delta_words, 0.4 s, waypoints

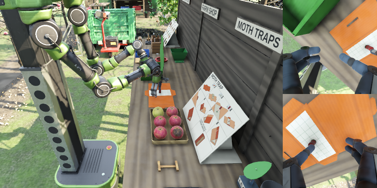R 92 689 1120, 1 100 1, -45 1 -89, 79, tips 0 -49 144, 12 48 146, -12 47 146. L 11 639 1281, 1 100 7, 68 5 -73, 43, tips 0 31 129, 12 -30 131, -12 -30 131. Base. Camera 732, -2 53 85, 100 3 0

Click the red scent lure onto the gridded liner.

R left 6 down 20 near 6 tipnear 2 tipleft 2 open 1t500500501i500500500m500500500 L right 1 tipaway 0 open 1t500500500i500499500m500500500 B500500500
